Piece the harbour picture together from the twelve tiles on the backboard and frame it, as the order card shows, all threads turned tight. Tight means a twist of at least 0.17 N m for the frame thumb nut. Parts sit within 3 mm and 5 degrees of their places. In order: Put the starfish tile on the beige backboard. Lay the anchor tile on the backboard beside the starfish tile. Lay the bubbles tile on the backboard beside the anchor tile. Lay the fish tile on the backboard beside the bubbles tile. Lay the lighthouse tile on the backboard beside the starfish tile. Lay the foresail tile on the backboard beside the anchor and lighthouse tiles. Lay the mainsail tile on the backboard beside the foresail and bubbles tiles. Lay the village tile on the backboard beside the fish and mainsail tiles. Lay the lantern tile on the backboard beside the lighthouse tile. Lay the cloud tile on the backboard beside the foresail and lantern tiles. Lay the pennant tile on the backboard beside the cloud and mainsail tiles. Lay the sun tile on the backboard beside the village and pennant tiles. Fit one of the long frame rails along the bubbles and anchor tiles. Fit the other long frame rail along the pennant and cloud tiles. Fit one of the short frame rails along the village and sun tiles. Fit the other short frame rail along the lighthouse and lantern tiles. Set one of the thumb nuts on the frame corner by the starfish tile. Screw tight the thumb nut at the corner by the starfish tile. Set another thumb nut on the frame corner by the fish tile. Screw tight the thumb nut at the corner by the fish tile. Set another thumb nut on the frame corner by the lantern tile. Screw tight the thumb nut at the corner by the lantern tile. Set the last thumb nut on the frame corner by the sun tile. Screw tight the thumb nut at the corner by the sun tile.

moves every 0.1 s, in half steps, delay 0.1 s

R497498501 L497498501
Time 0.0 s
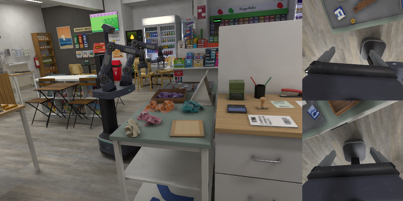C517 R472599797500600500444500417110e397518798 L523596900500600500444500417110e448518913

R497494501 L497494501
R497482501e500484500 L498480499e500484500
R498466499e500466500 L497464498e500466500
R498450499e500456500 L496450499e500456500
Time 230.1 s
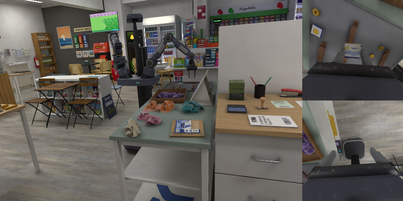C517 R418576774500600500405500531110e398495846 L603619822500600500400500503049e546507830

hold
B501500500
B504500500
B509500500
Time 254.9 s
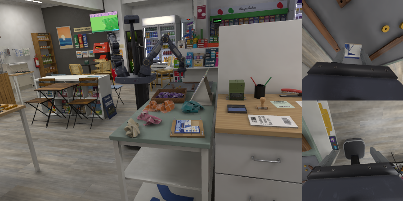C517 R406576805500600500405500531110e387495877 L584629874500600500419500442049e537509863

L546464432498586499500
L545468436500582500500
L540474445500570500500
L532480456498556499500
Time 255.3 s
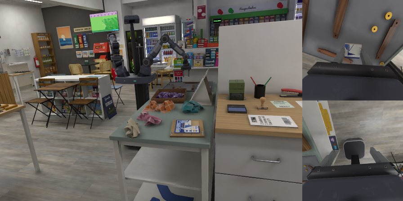C517 R406576805500600500405500531110e386495877 L596621858500600501400500507049e538510862

L519488472498536499500
L510494485500520500500
hold
hold
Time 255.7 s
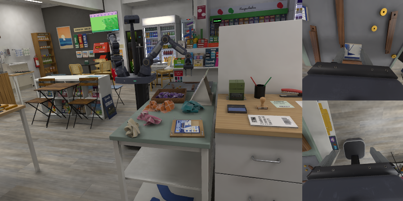C517 R406576805500600500405500531110e386495877 L599619852500600500405500530049e539511861

hold
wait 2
B502500500
B506501500
B512501500
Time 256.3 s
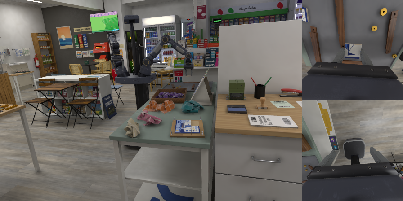C517 R406576804500600500405500531110e386495877 L599619852500600500405500530049e539511861

L498498499 B517501500
B521502500
B526502500
B531502500
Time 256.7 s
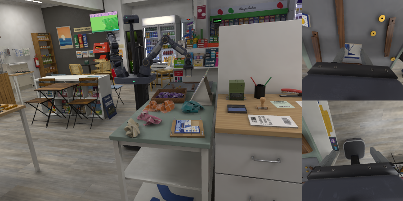C517 R404576797500600500405500532110e384495868 L598619844500600500405500530049e537511852

B535503500
B539504500
B543504500
B547503500
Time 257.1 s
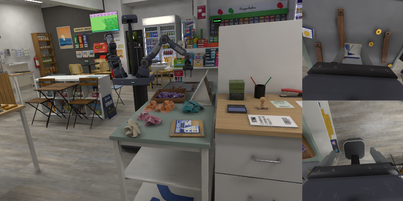C517 R401576782500600500405500531110e380495852 L594619829500600500405500530049e533511836

B551504500
B554504500
B557505500
B560505500
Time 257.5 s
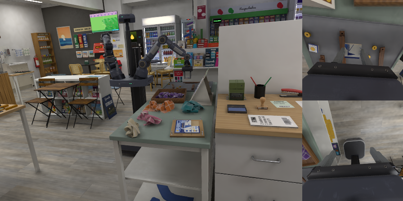C517 R396576763500600500405500531110e376495836 L589619811500600500405500530049e529511820

B564505500
B565505500
B569506500
B570506500
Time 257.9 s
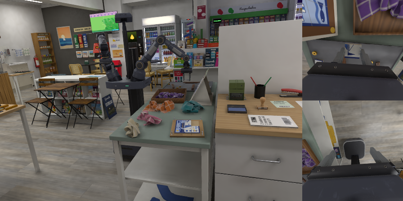C517 R390576737500600500405500531110e370495809 L583619785500600500405500530049e522511794

B572506500
B573506500
B576506500
B576506500
